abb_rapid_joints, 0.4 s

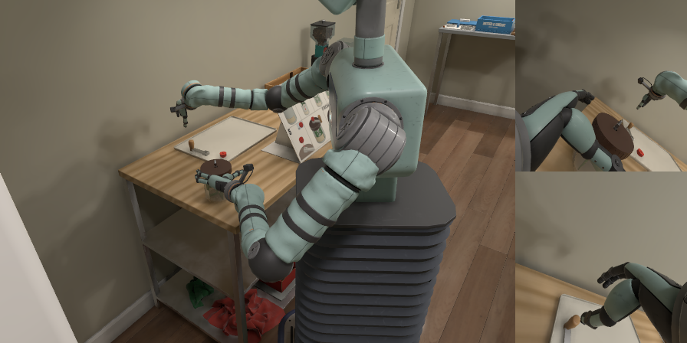R joints 38 40 -15 74 27 -98 102, 598 -477 160, 18 -19 -97, 47 -84 26, 55, tips 13 7 104, 20 75 106, 5 76 105. L joints 38 22 -74 96 122 34 -12, 401 -140 139, 5 -99 -14, -100 -5 0, 81, tips 13 30 91, 17 -108 92, 4 -109 92. Torso joints 317. Base. Camera 185 883 779, 8 -84 -53, -100 -7 -4
T_ROB_R: MoveAbsJ [38.4,40.5,-15.1,74.1,27.4,-97.6,102.0], vmax, fine, tool0;
T_ROB_R: g_MoveTo 55.4;
T_ROB_R: Set_thumb [13.0,7.2,104.5];
T_ROB_R: Set_index [19.8,74.7,105.5];
T_ROB_R: Set_middle [5.3,75.9,105.1];
T_ROB_L: MoveAbsJ [38.5,21.9,-74.1,96.3,122.4,33.8,-12.0], vmax, fine, tool0;
T_ROB_L: g_MoveTo 80.6;
T_ROB_L: Set_thumb [12.6,29.5,90.8];
T_ROB_L: Set_index [17.4,-107.8,91.6];
T_ROB_L: Set_middle [3.8,-108.8,92.4];
Set_torso [317.2];
Set_base [0.0,0.0,0.0];

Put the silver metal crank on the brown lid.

T_ROB_R: MoveAbsJ [42.2,46.2,-24.5,59.9,38.5,-79.0,64.1], vmax, fine, tool0;
T_ROB_R: g_MoveTo 34.1;
T_ROB_R: Set_thumb [13.0,18.5,103.9];
T_ROB_R: Set_index [19.8,66.9,105.6];
T_ROB_R: Set_middle [5.3,67.2,105.2];
T_ROB_L: MoveAbsJ [38.4,21.9,-74.1,96.4,122.4,33.8,-12.0], vmax, fine, tool0;
T_ROB_L: Set_thumb [12.3,30.1,90.8];
T_ROB_L: Set_index [17.4,-108.1,91.3];
T_ROB_L: Set_middle [3.9,-108.7,92.5];
Set_base [0.0,-0.1,0.0];
